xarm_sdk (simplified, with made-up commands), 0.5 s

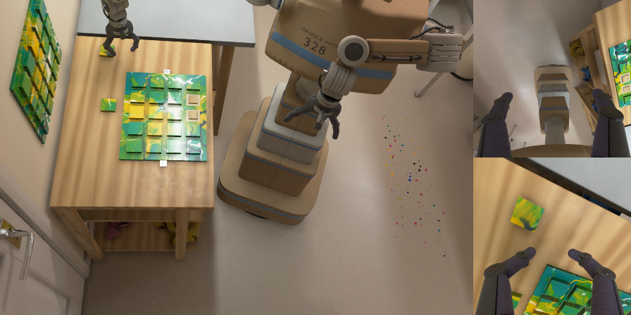R 139 -707 55, 0 1 -100, -66 75 1, 53, tips 0 -35 146, 0 34 146. L 346 -3 295, 0 0 -100, 0 -100 0, 126, tips 0 75 146, 0 -74 147. Base. Camera 1048 -154 1328, -45 -2 -89, -30 94 14
right.set_servo_cartesian([139.0, -706.7, 55.5, 179.5, 0.5, -138.7])
right.set_gripper_position(354)
right.move_thumb(0.0, -34.8, 145.9)
right.move_index(0.0, 34.3, 146.4)
left.set_servo_cartesian([346.2, -3.0, 295.4, -179.9, 0.1, 0.0])
left.set_gripper_position(850)
left.move_thumb(0.0, 74.6, 146.0)
left.move_index(0.0, -74.1, 146.5)
base.move(0.0, 0.0, 0.0)

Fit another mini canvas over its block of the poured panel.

right.set_servo_cartesian([129.4, -782.6, 44.2, 180.0, -0.3, -162.1])
right.move_thumb(0.0, -34.6, 145.8)
right.move_index(0.0, 34.0, 146.4)
left.set_servo_cartesian([346.7, -2.9, 295.3, -179.9, 0.1, 0.0])
base.move(-0.1, 0.0, 0.0)
